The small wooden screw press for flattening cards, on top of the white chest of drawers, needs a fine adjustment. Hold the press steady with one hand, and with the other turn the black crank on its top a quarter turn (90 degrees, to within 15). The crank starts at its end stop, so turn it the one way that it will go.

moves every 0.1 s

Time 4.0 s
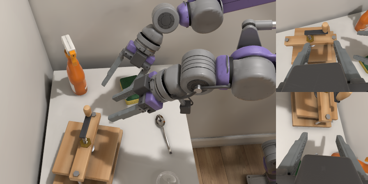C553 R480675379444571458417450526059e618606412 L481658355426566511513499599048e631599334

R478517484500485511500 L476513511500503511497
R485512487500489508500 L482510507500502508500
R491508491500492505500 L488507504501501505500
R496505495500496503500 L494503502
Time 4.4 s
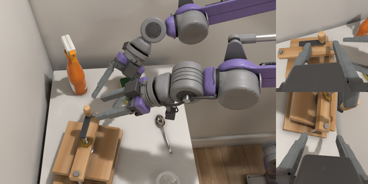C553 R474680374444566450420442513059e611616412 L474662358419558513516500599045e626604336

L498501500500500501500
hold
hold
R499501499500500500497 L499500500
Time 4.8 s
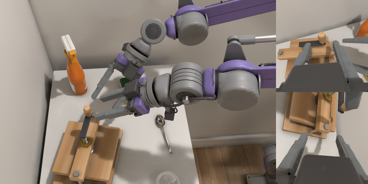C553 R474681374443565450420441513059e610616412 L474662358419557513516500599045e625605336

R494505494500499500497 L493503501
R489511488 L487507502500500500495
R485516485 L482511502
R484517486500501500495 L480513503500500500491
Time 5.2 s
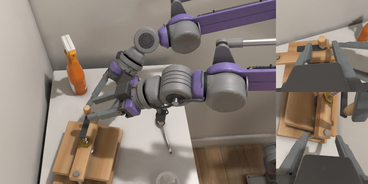C553 R469686369444565449420441513051e606623410 L468665358419557513516500599036e621610336

R488514489 L483512503
R493509493500500500494 L487509502500500500496
L492505501
L496503501
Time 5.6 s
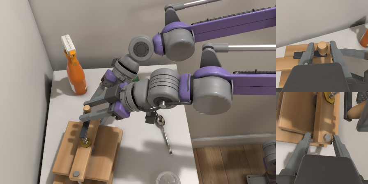C553 R466689366444565449420441513045e603631409 L463669359419558513516500599032e615618337

R500500500 L498502501
hold
L500500500
R500500500500500500460 L500500500500500500468
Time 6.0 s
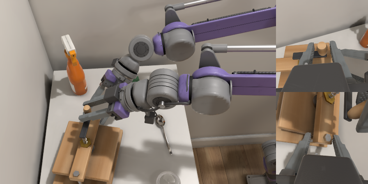C553 R466689366444565449420441513045e603631409 L462669359419557513516500599032e615619337

R500500500500500500460
R500500500500500500460
R500500500500500500460 L500500499
R501501500500500500490
R501501500500500500490
R501501500500500500490
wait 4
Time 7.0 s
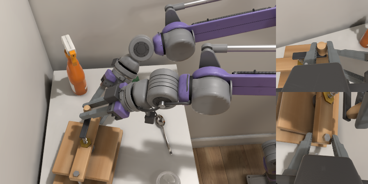C553 R466689366443565449420441513040e603631409 L462669360419557513516500599020e615619337

L503500499500502500507
L507500498500505500500
L513500496500507500500
L517500493500509500500
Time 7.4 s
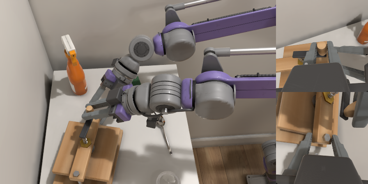C553 R466689366443565449421441513040e603630409 L465669359420557519523500597021e617615335

L517500490499511500507
L516501487499512500500
L514501485500512500500
L511501482500512499500
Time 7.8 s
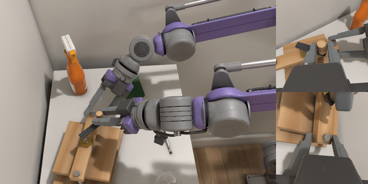C553 R466689366443565449421441513040e603630409 L472669355425557534542500591021e620610330

L508501481499512499500
L505501479500512500500
L501500479500511501507
L498500481500509501500
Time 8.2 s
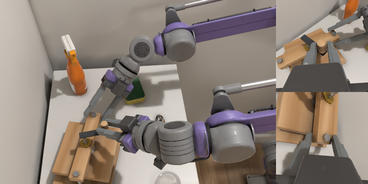C553 R466689366443564449421441514040e603630409 L476669348434557549559500581021e619613324

R501501501501499499500 L497501486500506500500
L496501490500504500500
L496501494
hold
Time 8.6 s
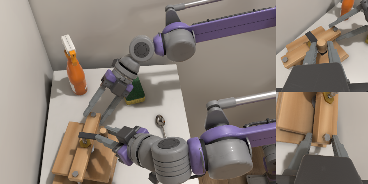C553 R466689366443565449421441514040e603630409 L476669343438557554566500575021e616616321

hold
hold
R499501500500500500500 L499501500500500500500
hold
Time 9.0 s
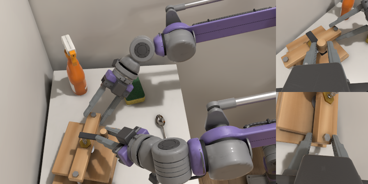C553 R466689366442564449421440514040e603630409 L476670343438557554566500575020e616616321

L499500501
R500500500
R500500500500500500500 L500500500500500500500
hold
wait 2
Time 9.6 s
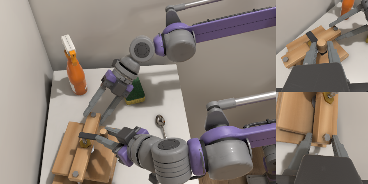C553 R466689366442564449421440514040e603630409 L476670343439557554566500575020e617616321

R500500500500500500511 L500500500500500500516
hold
hold
hold
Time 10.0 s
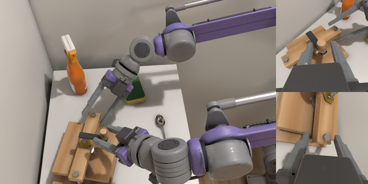C553 R466689366442564449421440514051e603630409 L476670343439557554566500575036e617616321

R501499501 L500499499500500500508
R505496504501499498500 L503495496500499500500
R510491509501499498517 L508490491500499500520
R516482515 L517483485
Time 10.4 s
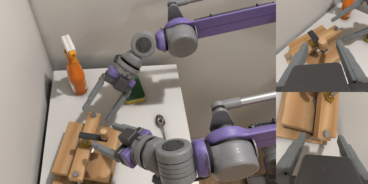C553 R468687368444566449420441513065e605627410 L478668341438557553565500576059e618614321

R521475519500500500515 L524477479500500500521
R525471522 L528474477
R525471522 L527476477
R521476518 L521480482
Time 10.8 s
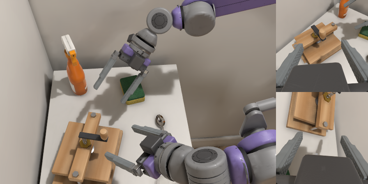C553 R479673378444565449420441513080e614610414 L490656330438557553565500576080e628602318

R515483514 L515486487
R507492507 L507493493
hold
R499500500
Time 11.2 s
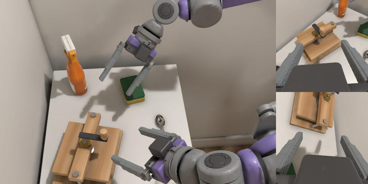C553 R482670381444566449420441513080e618605415 L493653328438557553565500576080e632599318

hold
hold
hold
hold
